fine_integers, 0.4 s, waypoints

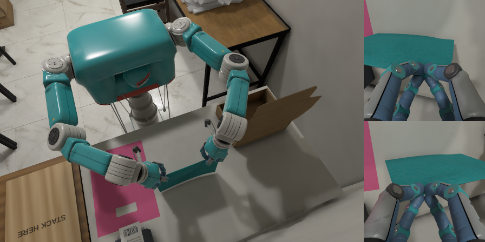R 594 -36 186, 2 42 -91, 70 64 32, 6, tips 0 -10 123, 9 0 122, 0 9 123, -10 0 123. L 598 145 184, 1 -26 -97, -69 70 -20, 4, tips 0 8 122, 8 0 122, 0 -9 122, -9 0 122. Base. Camera 811 -25 944, -46 16 -88, 39 92 -3
59376,-3570,18608,-11172,-27126,-6187,562,0,-979,12303,936,0,12237,0,923,12265,-956,0,12297,59771,14461,18373,11292,-28136,3773,375,0,777,12229,820,0,12196,0,-938,12243,-921,0,12180,0,0,0

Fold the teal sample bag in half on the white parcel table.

55777,-3615,14805,-11122,-28453,-7471,396,0,-871,12256,932,0,12228,0,899,12261,-889,0,12276,56006,14410,14649,11470,-29448,4969,0,0,284,12023,311,0,11919,0,-242,11956,-426,0,11991,3,0,-3
